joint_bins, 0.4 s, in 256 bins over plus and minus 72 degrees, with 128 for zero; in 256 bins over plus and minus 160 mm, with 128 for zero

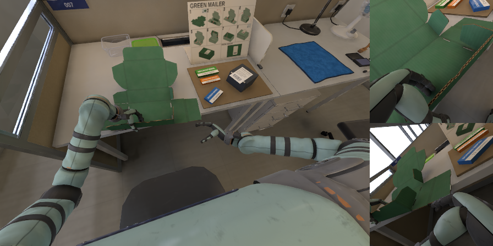R joints 5 71 -52 120 62 19 65, 334 -175 25, 9 98 -17, 96 -13 -26, 81, tips 13 -11 103, 18 88 105, 3 90 105. L joints 31 21 -19 106 78 -112 62, 444 89 24, -41 -22 -88, -87 37 32, 46, tips 13 -8 104, 18 -67 105, 4 -66 104. Torso joints 202. Base. Head -16 53. Camera 148 -22 553, 42 -17 -89, -28 -96 5

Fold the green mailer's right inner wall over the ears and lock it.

144 124 115 112 122 134 151 255 128 128 128 128 128 128 128 128 128 128 128 128 128 128 128 128 149 128 128 128 128 128 128 128 128 128 128 128 128 128 128 128
